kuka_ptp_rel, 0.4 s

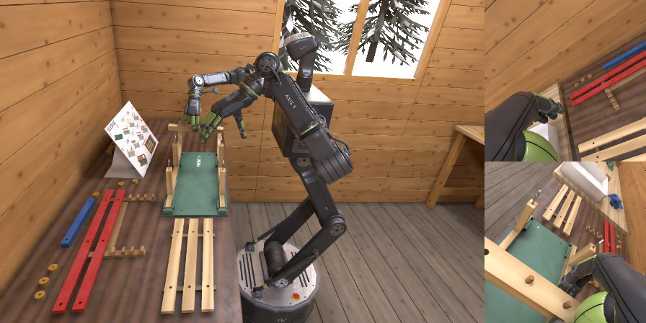R joints 94 59 -94 97 121 -65 -54, 461 -210 255, 1 -1 -100, 8 100 -1, 28, tips 15 26 124, 23 69 125, 6 68 125, -10 43 56, -22 41 51. L joints 121 82 -71 114 90 -105 39, 360 400 488, 1 0 -100, -99 -17 -1, 96, tips 15 12 123, 21 -106 124, 4 -106 125, -13 -107 122, -28 -104 102. Torso joints 464. Base. Camera 408 1164 831, -12 -87 -48, -99 10 7

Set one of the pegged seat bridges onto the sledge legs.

R: PTP_REL {A1 -0.95, A2 -0.35, A3 0.19, A4 0.89, A5 0.25, A6 -0.57, A7 -2.21}
R: GRIP(13.3)
